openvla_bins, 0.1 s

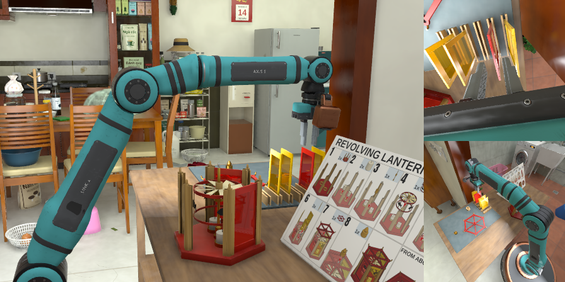R 305 1 1430, -5 98 20, 97 -1 26, 26. Camera 491, 1 -98 -21

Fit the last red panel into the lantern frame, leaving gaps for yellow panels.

128 135 129 128 128 128 60
